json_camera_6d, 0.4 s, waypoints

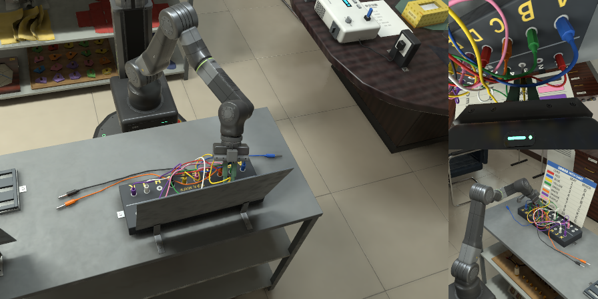R 15 101 1352, -6 97 26, 99 2 13, 14. Base. Camera 1232, 12 -60 -79
{"arm": {"position": [0.015, 0.101, 1.352], "rotation": [-0.123, -0.260, 0.958, 0.991, 0.024, 0.133], "gripper": 0.014}, "base": [0.000, 0.000, 0.000]}

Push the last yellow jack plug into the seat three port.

{"arm": {"position": [0.012, 0.116, 1.371], "rotation": [-0.123, -0.260, 0.958, 0.991, 0.024, 0.133], "gripper": 0.000}, "base": [0.000, 0.000, 0.000]}
